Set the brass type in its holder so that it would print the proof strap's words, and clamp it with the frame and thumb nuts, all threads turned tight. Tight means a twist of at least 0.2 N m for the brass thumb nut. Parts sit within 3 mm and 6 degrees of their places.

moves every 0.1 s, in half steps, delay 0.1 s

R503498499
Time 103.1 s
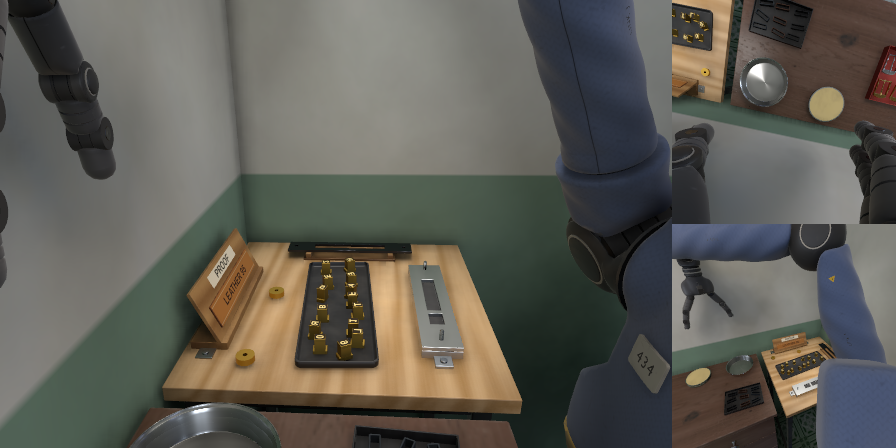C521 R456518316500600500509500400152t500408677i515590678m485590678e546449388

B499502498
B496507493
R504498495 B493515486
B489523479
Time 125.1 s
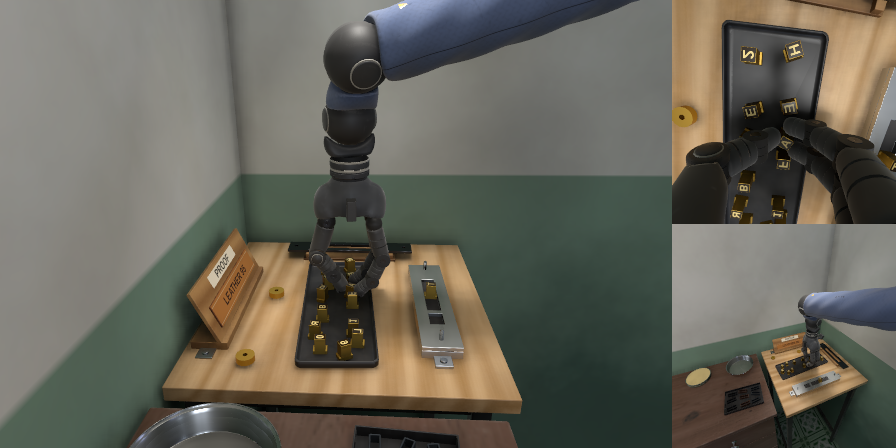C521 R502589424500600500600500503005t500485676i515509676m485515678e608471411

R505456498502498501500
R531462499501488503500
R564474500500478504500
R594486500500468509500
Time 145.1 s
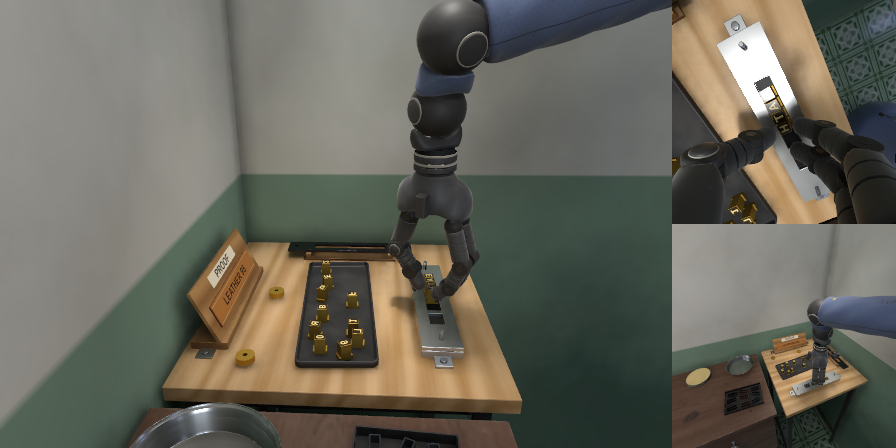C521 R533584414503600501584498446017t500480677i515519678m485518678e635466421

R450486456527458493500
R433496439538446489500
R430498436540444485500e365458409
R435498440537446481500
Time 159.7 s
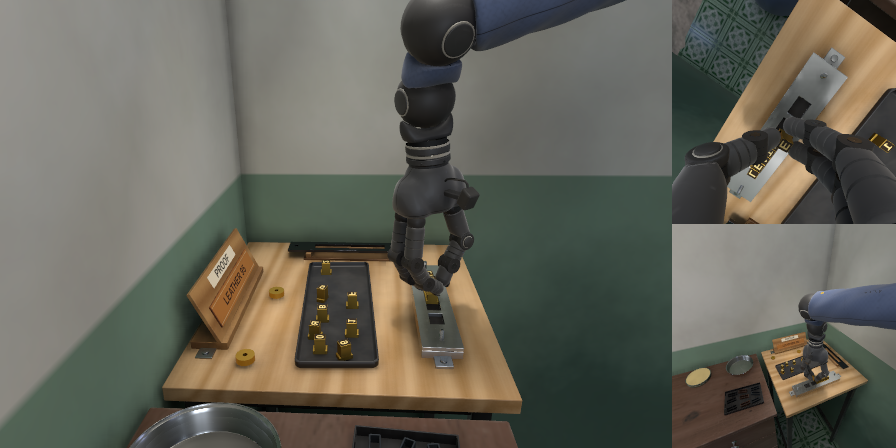C521 R534583409511599499410509457005t500485676i515509677m485516678e629463418

R499512497
R500506496m500496498
hold
hold
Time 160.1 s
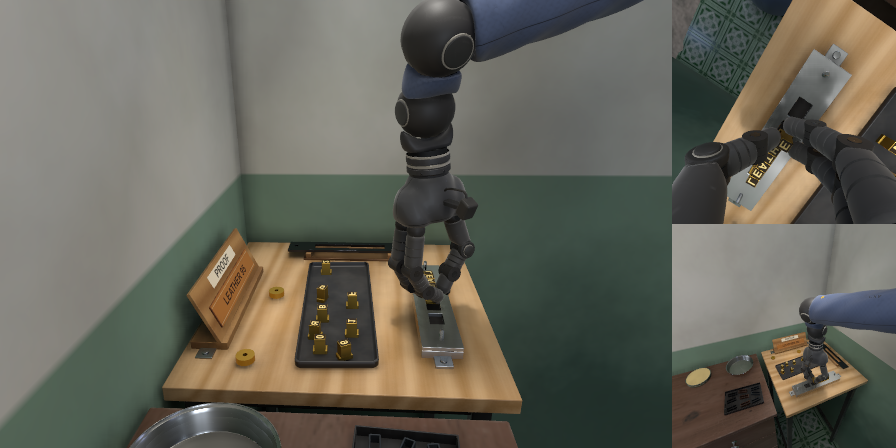C521 R534585409511599499410509457005t500485676i515509677m485515678e629464418

hold
hold
hold
R501496498
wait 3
R503498499
R504500502499498497500
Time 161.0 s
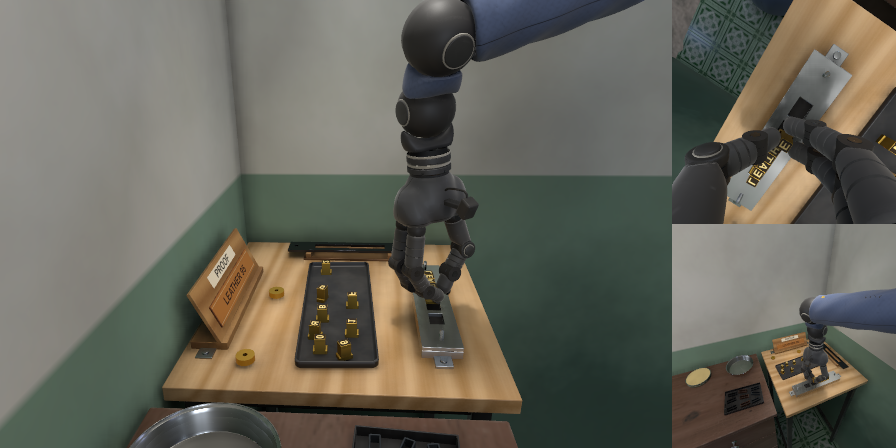C521 R534585410511599499410509457005t500485676i515509677m485515678e629464418

R504502502
R502504501498498499500
R501504498
R501504498
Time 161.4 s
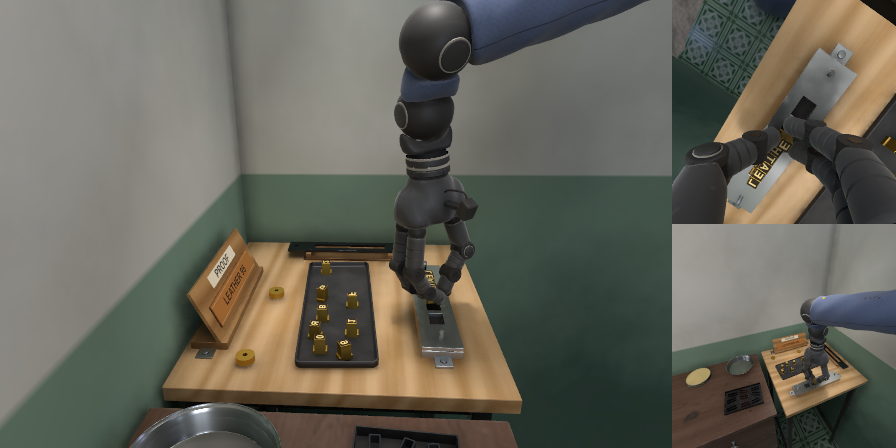C521 R535586410512599498411510455005t500485676i515509677m485515678e628465419

R499502497
R497500497
R499500497501500507500
R507502499503500519500
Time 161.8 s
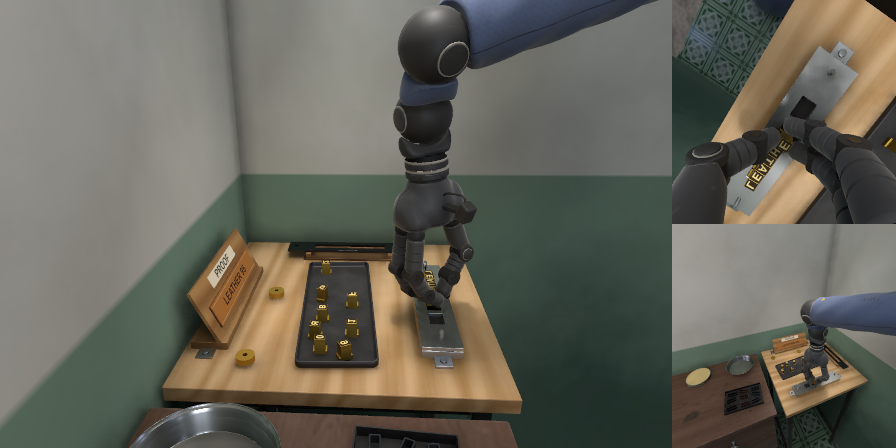C521 R534588410510599498411508455005t500485676i515509677m485515678e629466419

R511502500501500522500
R509500500501500518500
R503500497500500511500
hold
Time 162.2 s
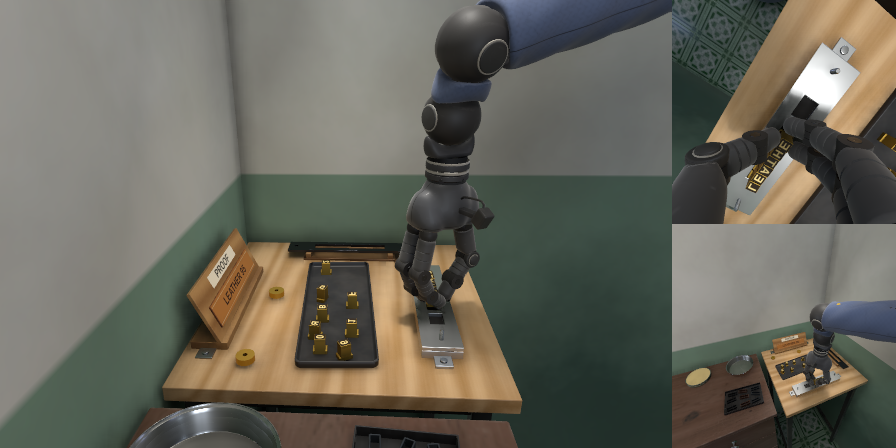C521 R536588411498600499411498455005t500485676i515509677m485515678e639469424

hold
hold
hold
hold
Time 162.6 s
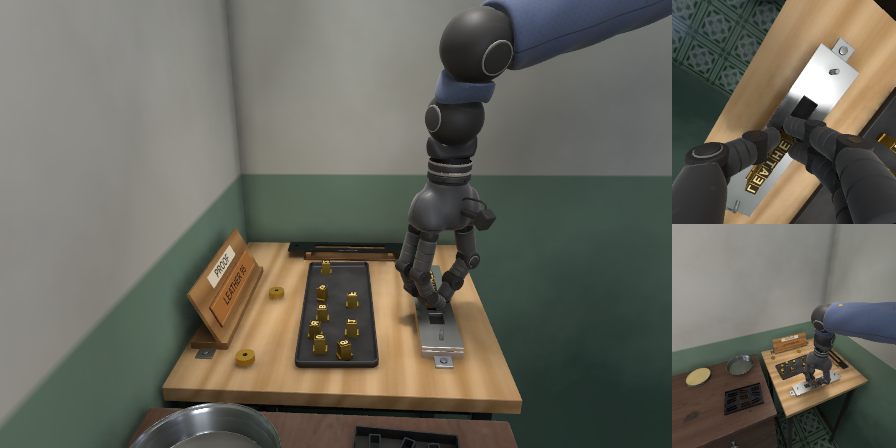C521 R535589411497600498411497455005t500485676i515509677m485515678e641469425

Rt500501500m500498499
Rm500499500
Rt500499500i500501500m500501500
Rt500498500i500503500m500502500
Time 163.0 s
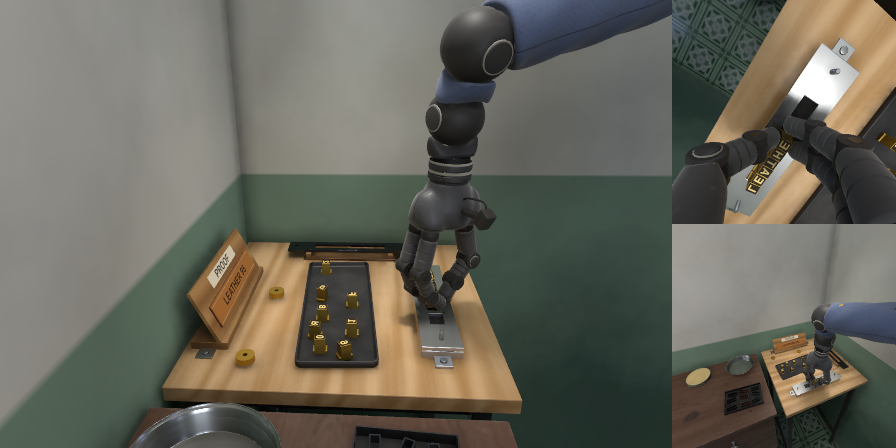C521 R536589411497600498411497455006t500484676i515509677m485516678e642469425

Rt500497500i500504500m500503500
hold
Rt500499500i500504500
Rt500499500i500505501m500499500
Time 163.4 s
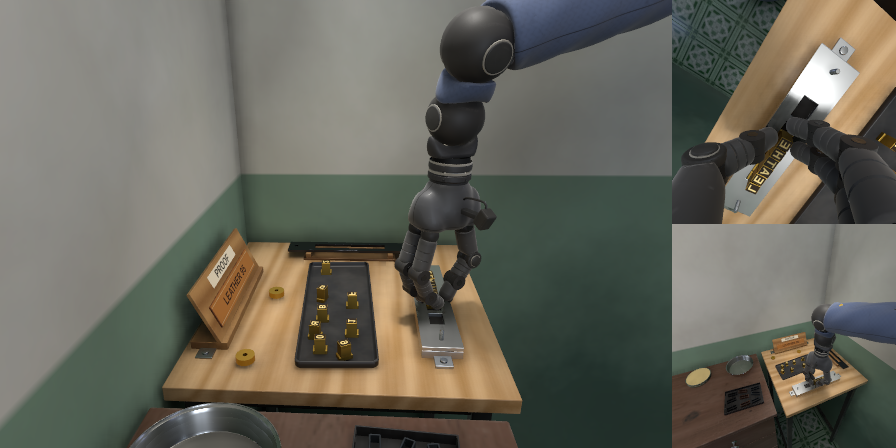C521 R536589411497600498411497455012t500481676i515512677m485519678e642469425

R501492498i500505501m500499500
R501480498i500504501
R499470497e501486494
R494468495498502499500t500499500
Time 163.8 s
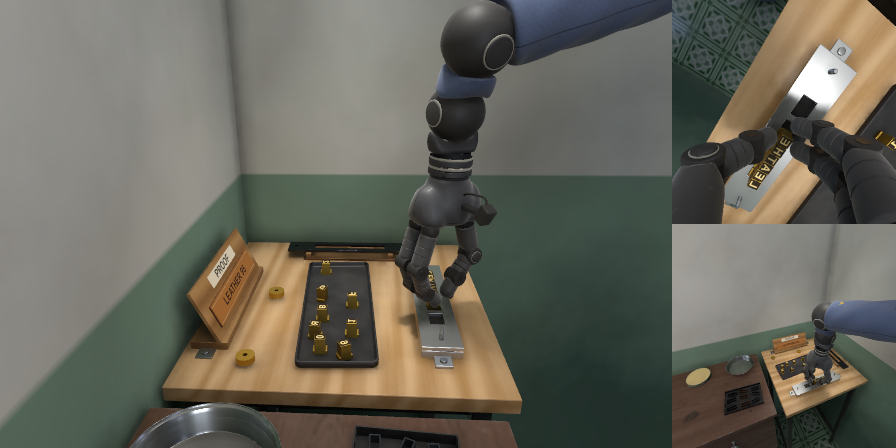C521 R536586411497600498411497455015t500481676i515517678m485518678e642469424

R478472490493502501500m500501500
R449482482479504502500
R420494473469508501500
R397500467460510502500e424548494
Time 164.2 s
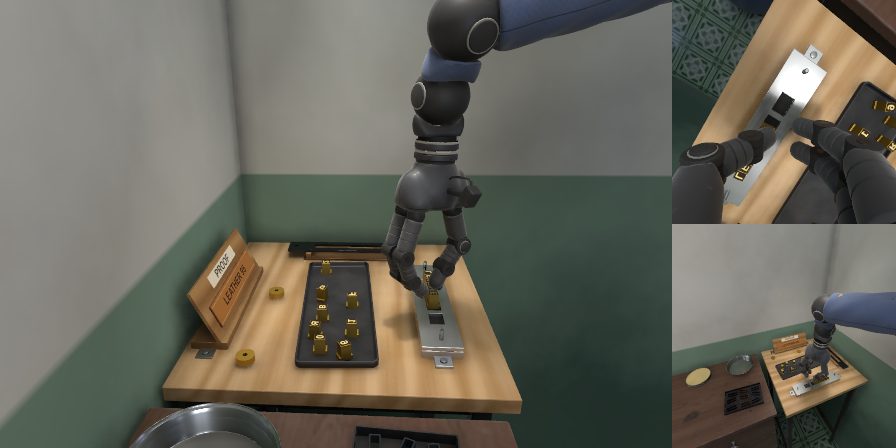C521 R528582408496599488409492458016t500480676i515518678m485519678e639468423

R387500463455510502500e415556490
R384498461453510503500e410564486
R388502461455510502500
R403506467460508502500
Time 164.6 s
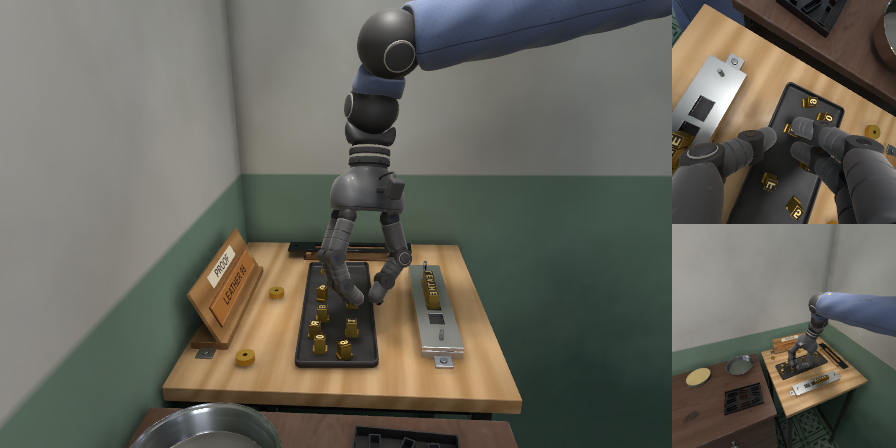C521 R504582400494590457407480470016t500480676i515518678m485519678e621478421

R423508472469506501500
R455510482479504502500
R483506490
hold
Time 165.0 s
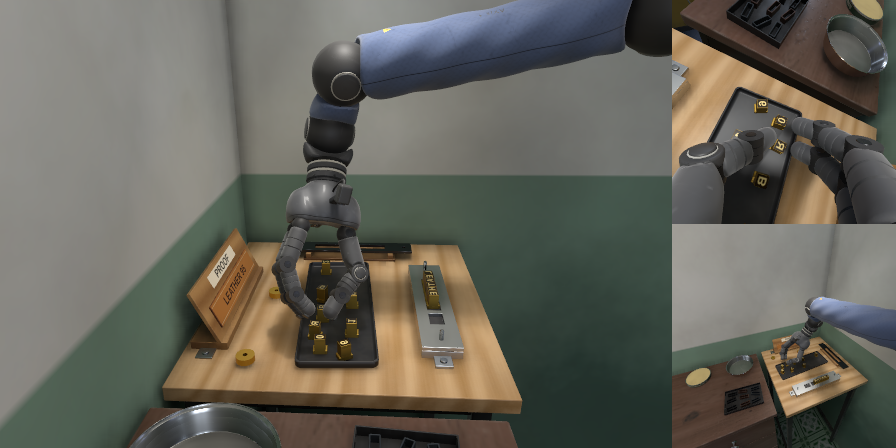C521 R490584395493580441406475478016t500480676i515518678m485519678e606489416

R502498496
R501500498500502500500
hold
R501498498
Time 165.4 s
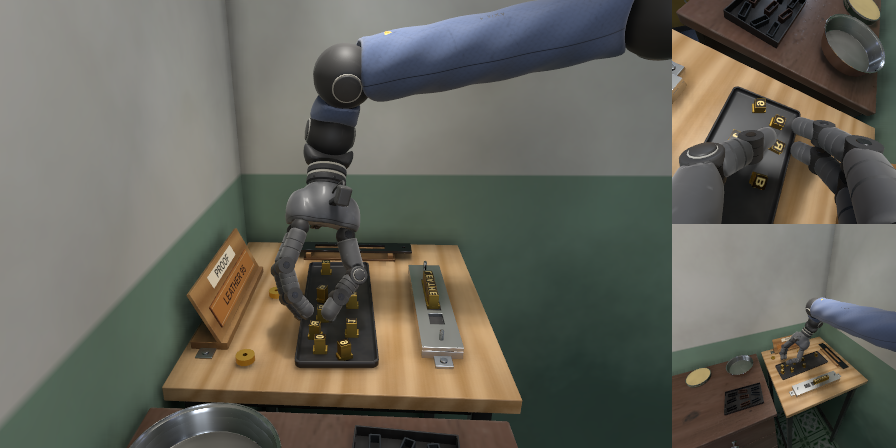C521 R490584395492580440406475479016t500480676i515518678m485519678e606490416

R502498496
R502504496
R501510498
R501518498
R501520498
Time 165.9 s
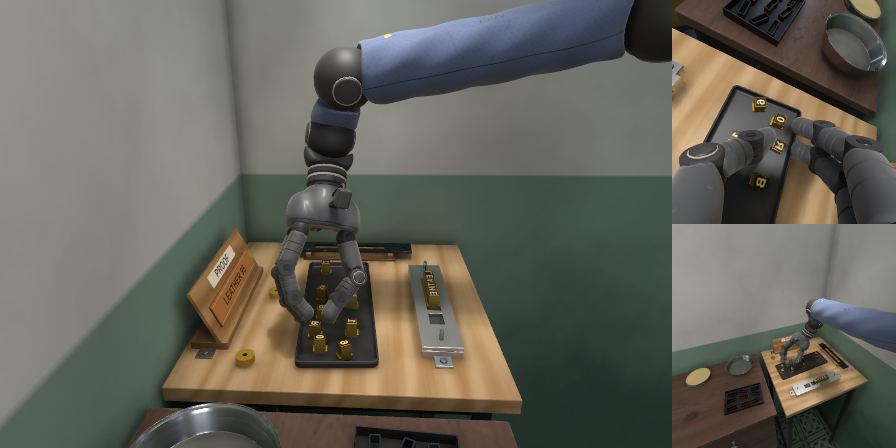C521 R490586395492580440406474479016t500480676i515518678m485519678e606491416

R501516498
R501510498t500504500i500496500m500495500
hold
Rt500504500i500495500m500495500
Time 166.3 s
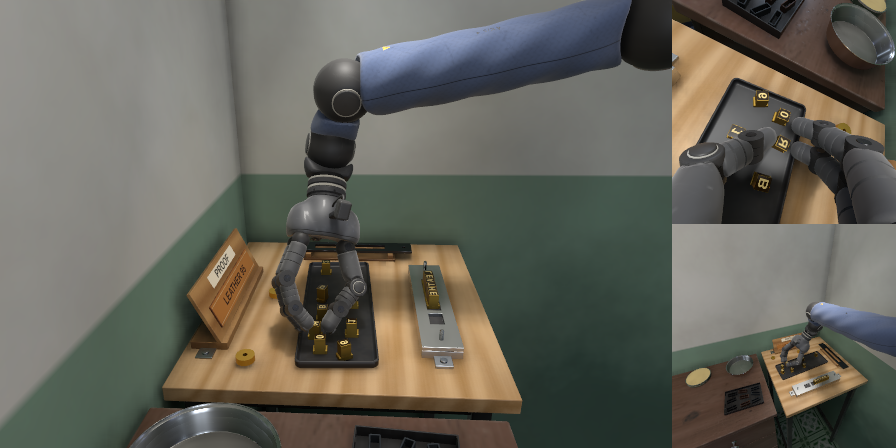C521 R489590395492580440406474479013t500482676i515516678m485518678e606494417

Rt500504500i500495500m500494499
Rt500499500i500495500m500499499
Ri500495500
Rt500501500i500498500m500499499
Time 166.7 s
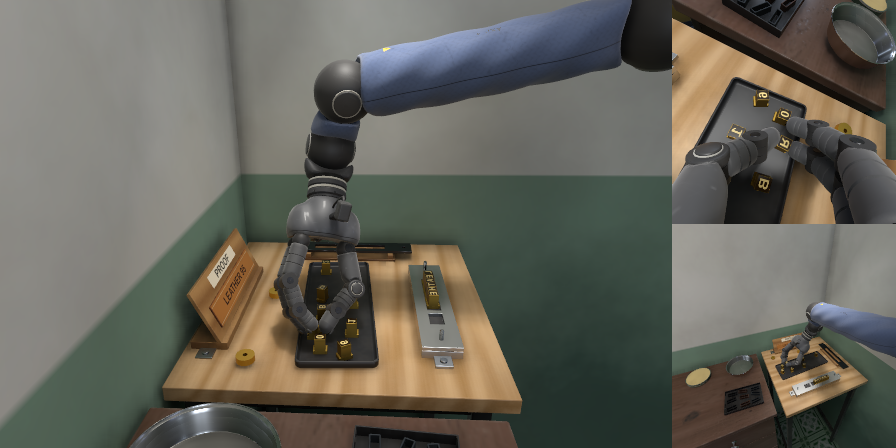C521 R490590395492580440406474479007t500484677i515511678m485515679e606494417

Rt500505499i500499499m500497499
R502494496m500496499
R502482496
R502470496m500495499
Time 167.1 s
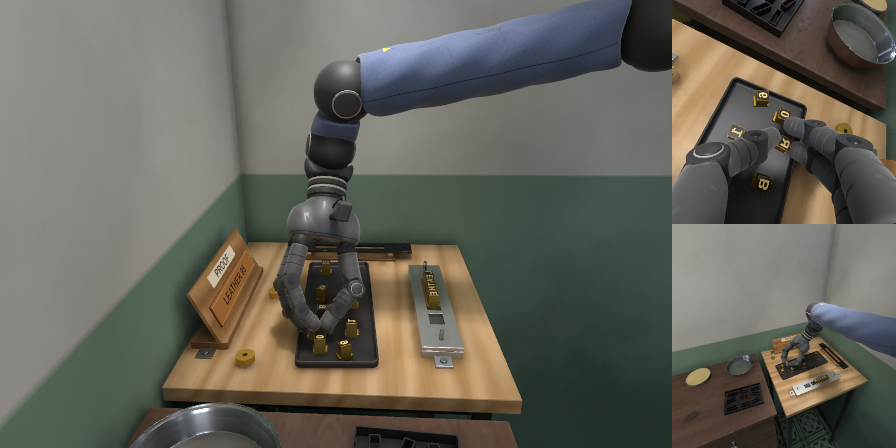C521 R490590395492580440406475479005t500485676i515509677m485516678e606494417

R502458496
R511456500
R534466507501498498500i500499500
R563482515500496496500e531472509
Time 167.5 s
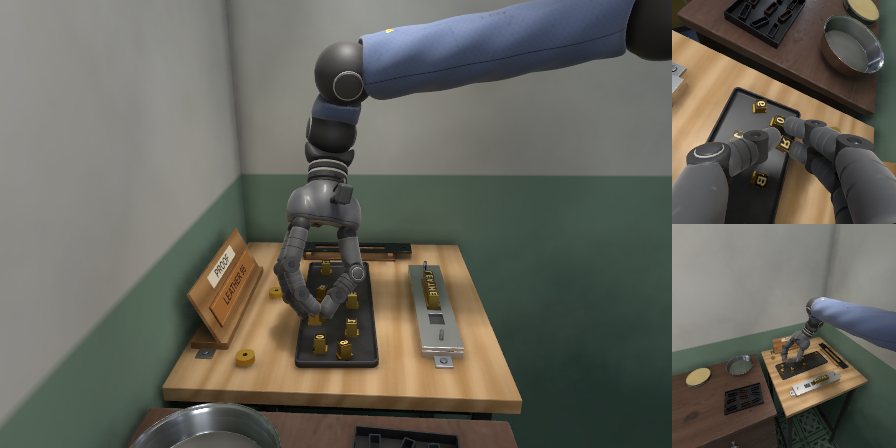C521 R491582396492580441406475479005t500485676i515509677m485515679e609489418

R592490524499494493500e547470517
R614494529498494490500
R620496530498494490500
R617498528500492491500
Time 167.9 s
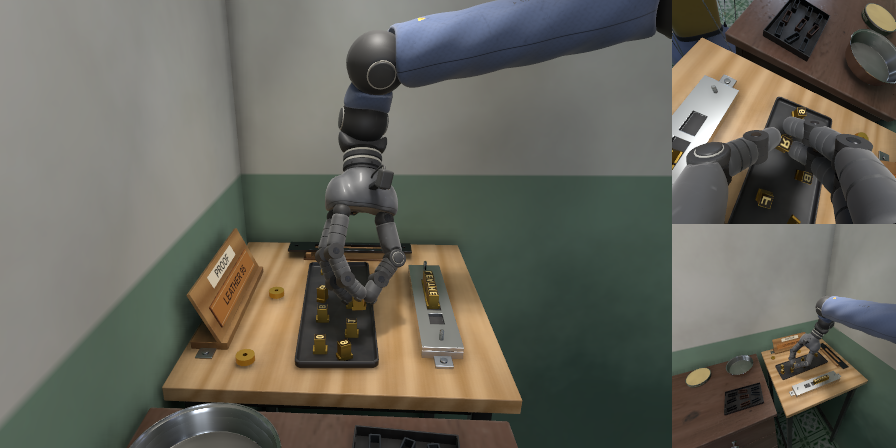C521 R509580401497580440405478476004t500485676i515508677m485515679e620484422

R605498525500492491500
R588502520500494491500
R552508510
R525514503500498496500
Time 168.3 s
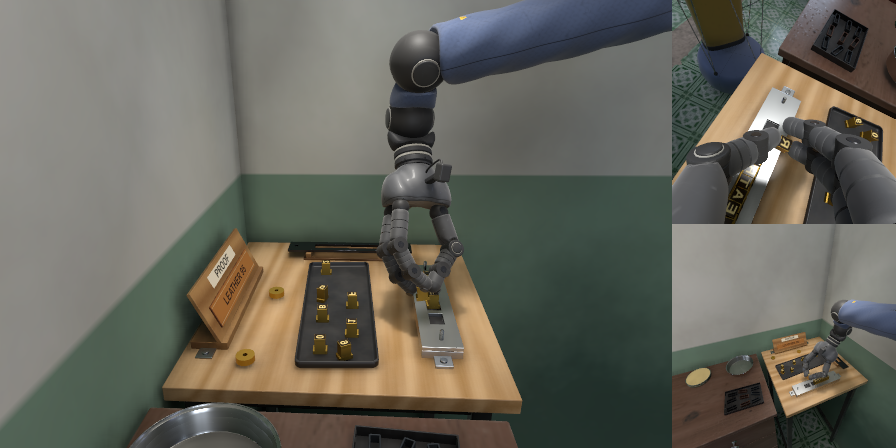C521 R532581407504580440405483472004t500485676i515508677m485515679e635481427

R508516497
R500510496
R499504497
hold
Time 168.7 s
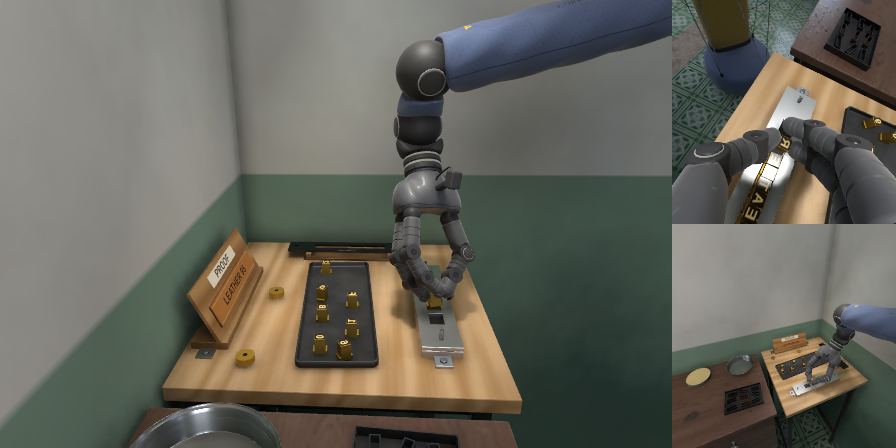C521 R534584407505579439405485472004t500485676i515508677m485515679e635482427

hold
hold
R501498498
R501500503499500502500
R502502505
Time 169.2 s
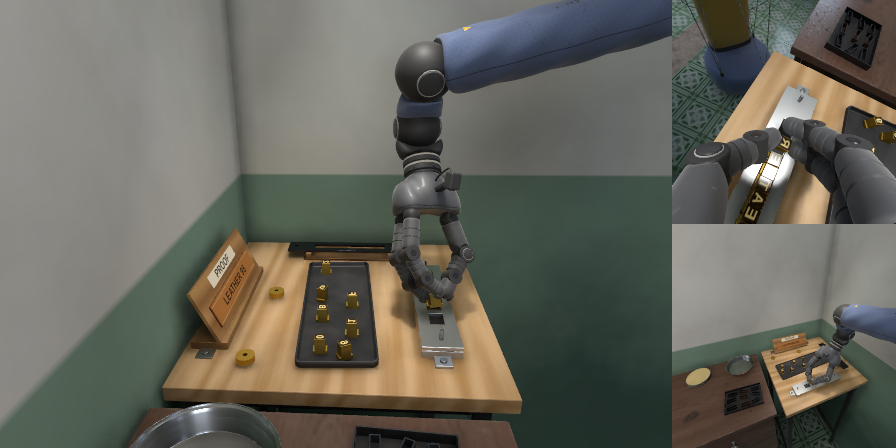C521 R534585408505579439405485471004t500485676i515508677m485515679e634482427

R502502505e493498497
R501502503
R501502498
R499504497
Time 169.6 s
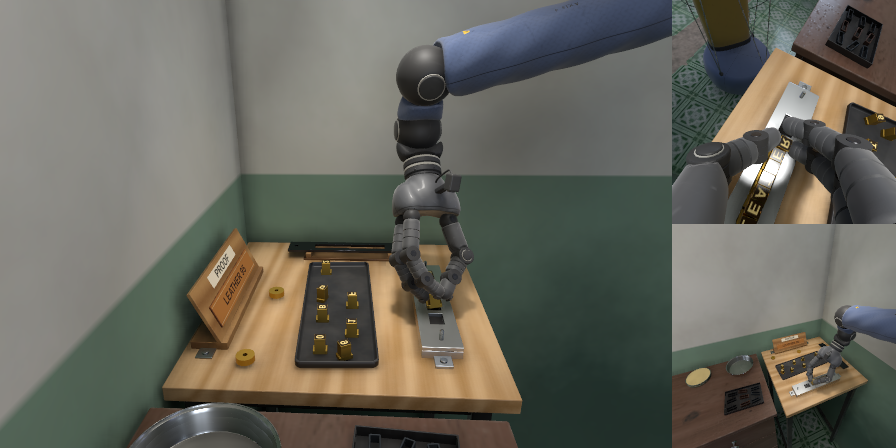C521 R534586409505579439406484471004t500485676i515508677m485515679e634482427

R498502499
R499500497500500504500
R503502497502500514500
R508502497501500522500
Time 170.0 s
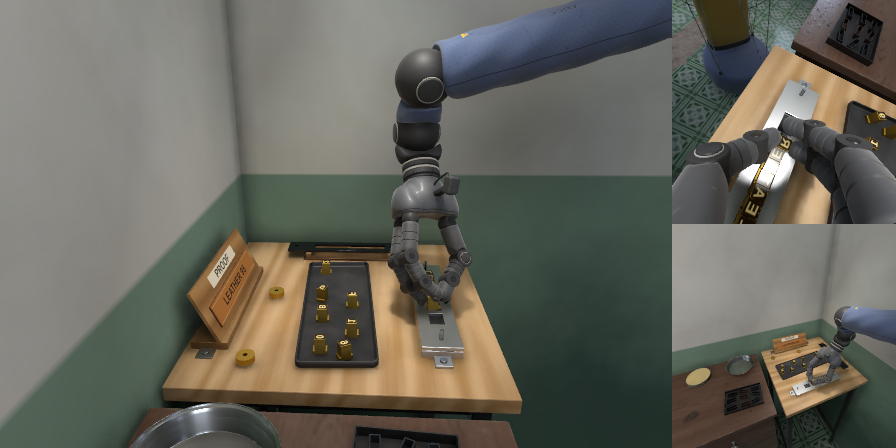C521 R534587409503579439406482471004t500485676i515508677m485515679e638484428

R510502498502500521500
R508502497502500514500
R502500496501502507500
R500498496
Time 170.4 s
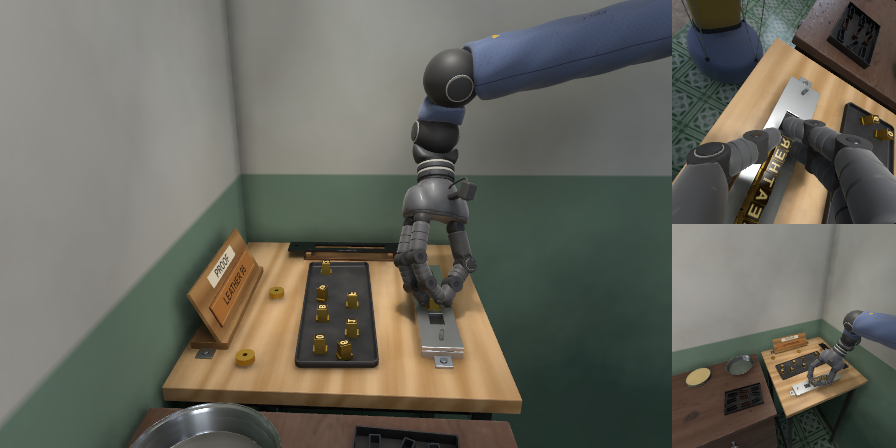C521 R535588409493580440409470471004t500485676i515508677m485515679e648488432

hold
hold
hold
Rt500503499m500495498
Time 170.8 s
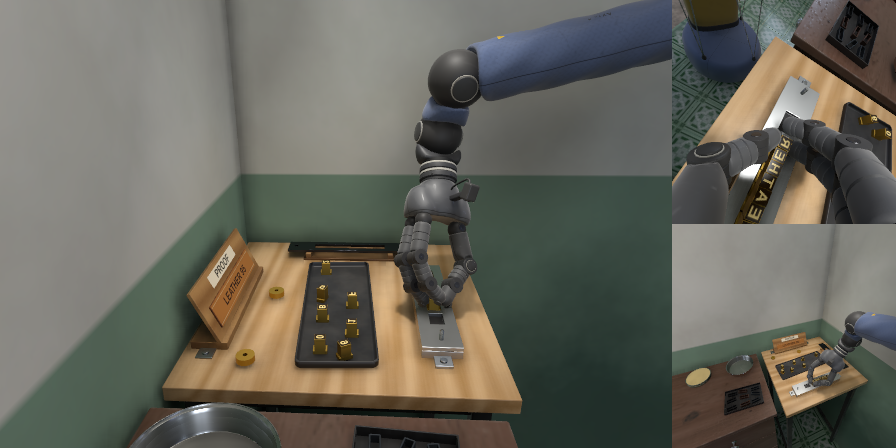C521 R535588409493580440409470471004t500485676i515508677m485515679e649488432

Rt500501499m500497499
Rt500499500m500501500
Rt500498500i500502500m500502500
Rt500497500i500504500m500503500
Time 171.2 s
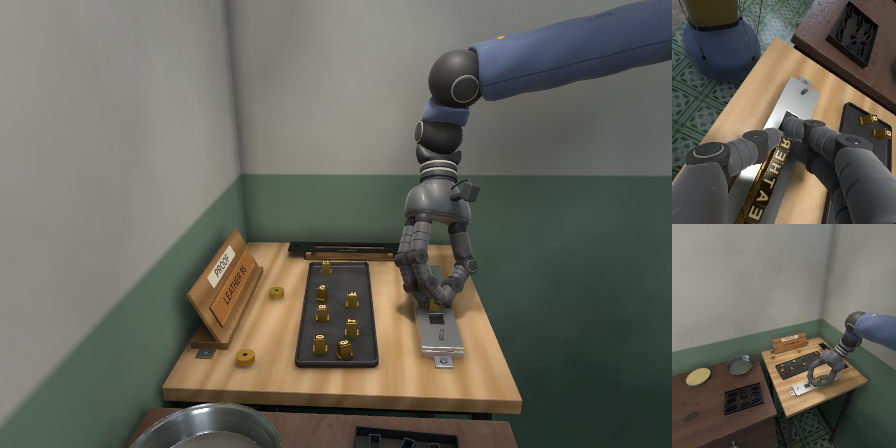C521 R535588409493580440409470471005t500485676i515508677m485517679e649488432

Rt500495500i500505500m500503500
Ri500504500m500503499
Rt500495501m500501500
hold
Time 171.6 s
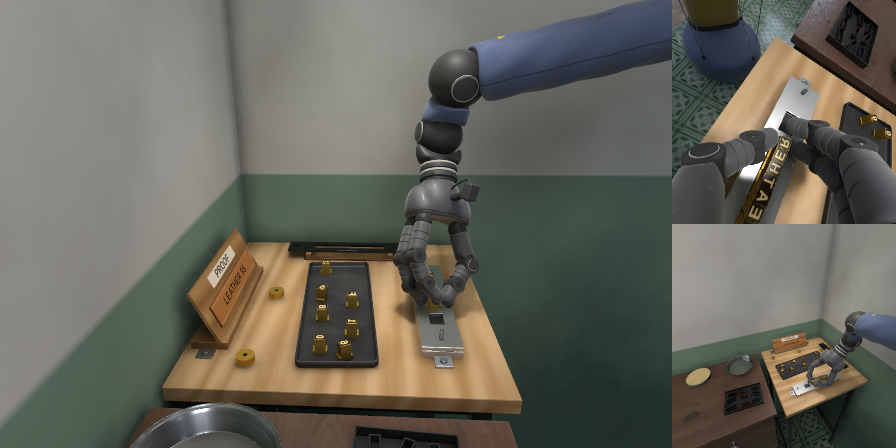C521 R535588409493580440409470471012t500482676i515513677m485520678e649488432

R502488496t500496501
R502474496t500496501
R493468490504496502500t500499501i500504501
R479472479512492503500t500501500
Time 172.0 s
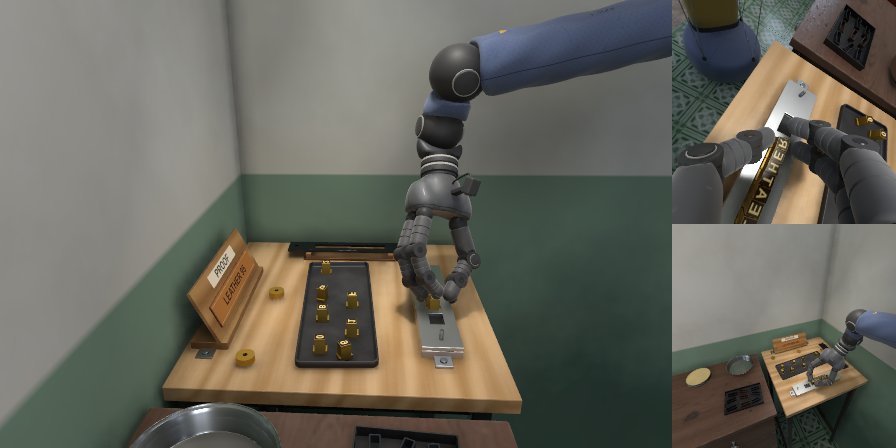C521 R535584409493580441409470470016t500478677i515514677m485520679e649486432

R451478458526486505500t500502500i500504501
R422486434541478507500m500499499e416444462
R406492421551472508500i500502500e389444450
R405494418552470506500e378446439
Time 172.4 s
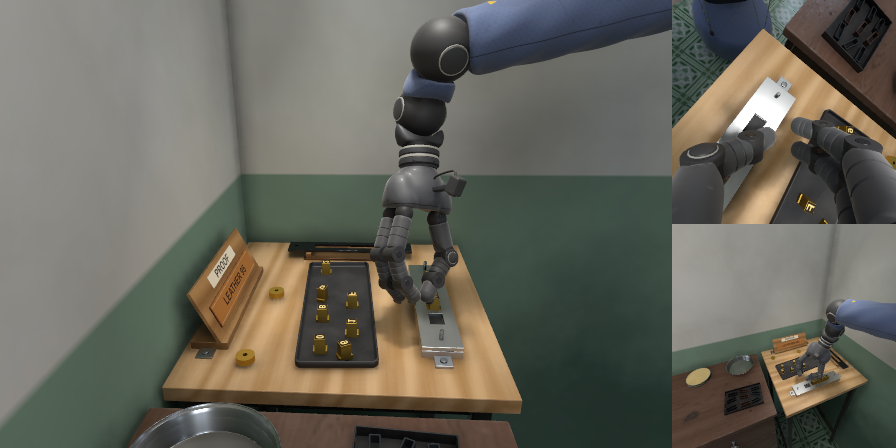C521 R520582398496593463417476450016t500480677i515518678m485519678e633476424

R412498423549470502500
R418502428548472502500
R429506438541476501500
R455510458526484501500
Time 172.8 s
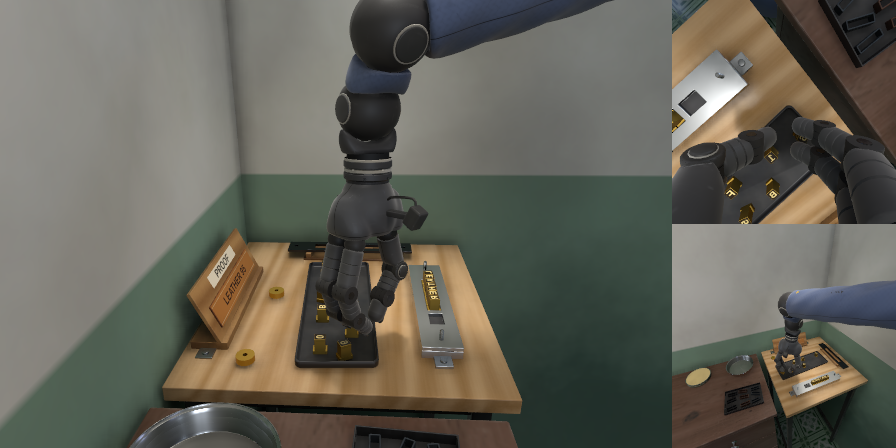C521 R505583385499600491428494431016t500480677i515518678m485519678e613467412

R480510482512492499500
R497506497504498500500
hold
hold
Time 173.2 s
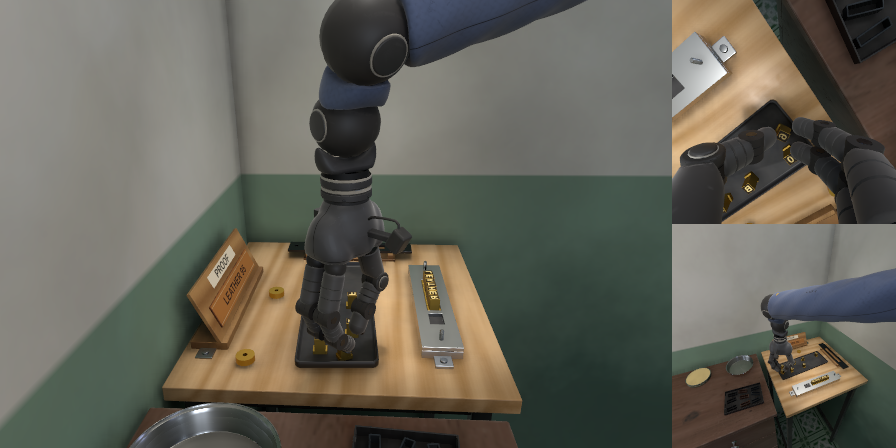C521 R501585382500600500432500427016t500480677i515518678m485519678e603465405

hold
hold
R501504498500502500500e497506501
R503510499e497506501
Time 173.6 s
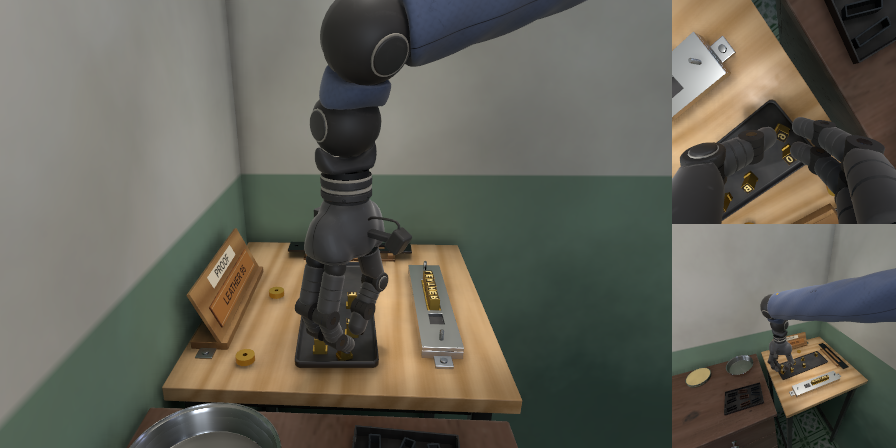C521 R500585382500600500431500427016t500480677i515518678m485519678e603465405

R503516499500502500500
R501518498
R499516497
R500512496t500504500i500496500m500496500
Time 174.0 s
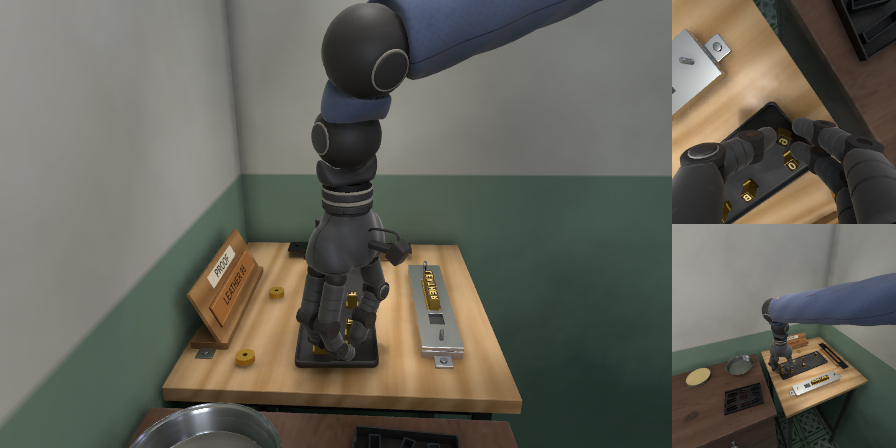C521 R501589382500600500431500428016t500480677i515518678m485519678e602466405

R502506496t500505500
Rt500505500i500495500m500495500
Rt500505500i500495500m500495500
Rt500499500i500495500m500501500
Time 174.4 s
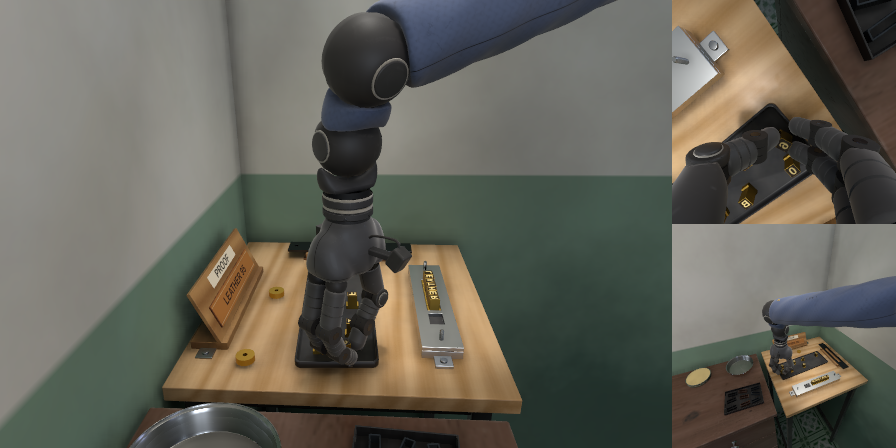C521 R501591382500600500431500428008t500484677i515514678m485516678e602468406

Rt500499499i500495500m500501499
Ri500495500
Rt500504499i500500499m500497499
R499494497t500506499i500500499m500495499
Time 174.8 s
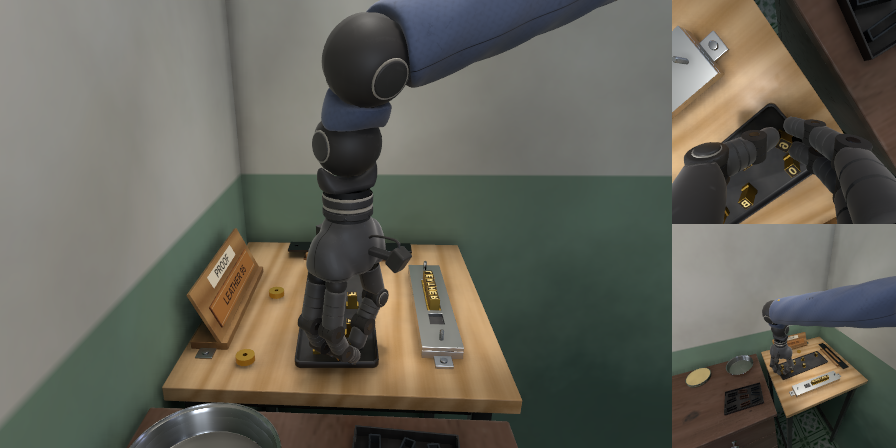C521 R501591382500600500431500428007t500483676i515508678m485517678e602468406

R499484497
R501472498m500495499
R503460497500502500500
R510454502500504500500m500494498
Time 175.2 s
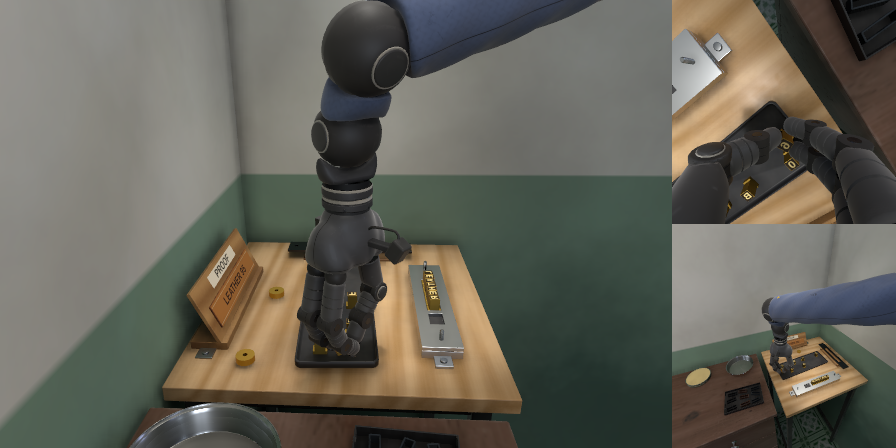C521 R501587382500600500431500428004t500486677i515509677m485516678e602466405

R537464516500510496500e526484510
R566480534499520493500e543490521
R590492549500528491500e561496534
R604496557500532489500
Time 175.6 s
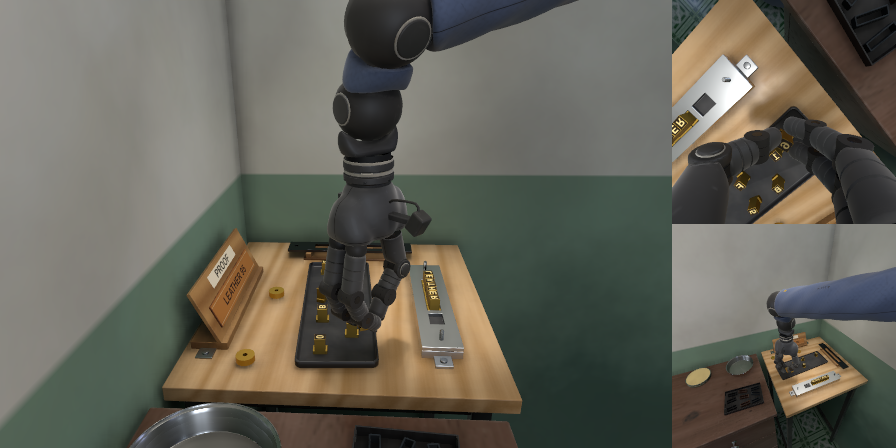C521 R510581388503600500423502436004t500486677i515509677m485516678e609462408

R604496556503532488500
R594500549503530488500
R564506533501520492500
R532514517500510496500e515510511
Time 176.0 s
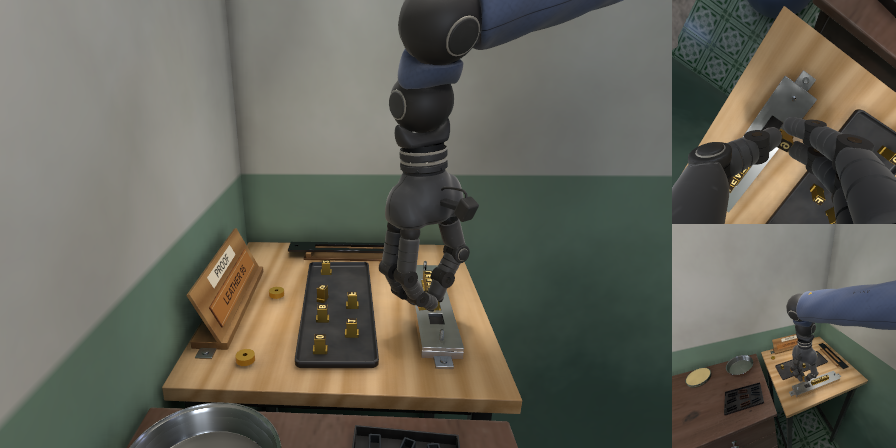C521 R531581400509600499411508455004t500486677i515509677m485516678e625463416

R512516503
R502512496
R502504496501500498500
R501500498
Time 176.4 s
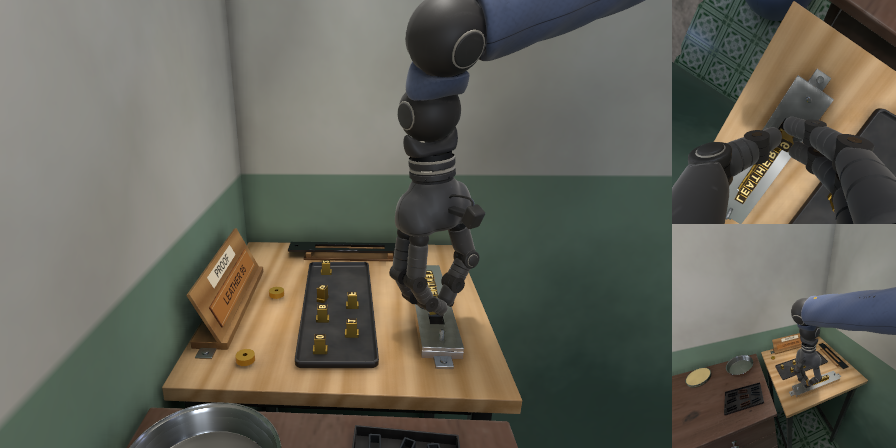C521 R534585401511599499410509457004t500486677i515509677m485516678e627464418

hold
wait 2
R501498498499500502500
R503500499
R504502500499500502500
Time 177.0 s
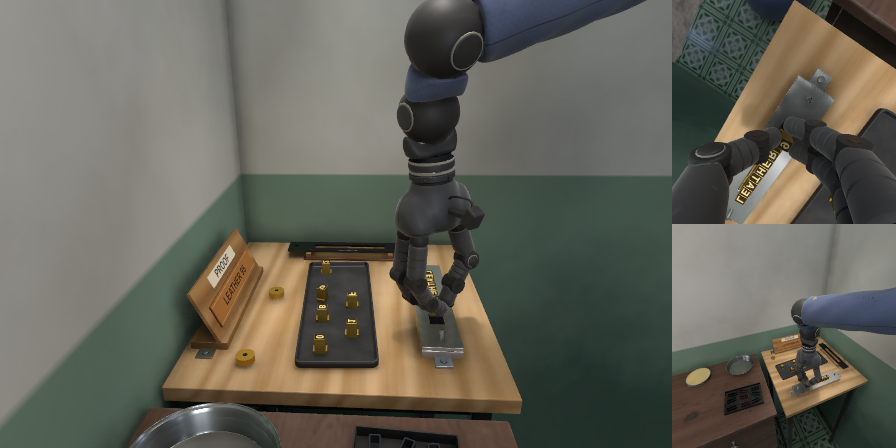C521 R534585401511599499410509457004t500486677i515509677m485516678e627465418

R503504499499500502500
R501504498
R499502497
R496500498
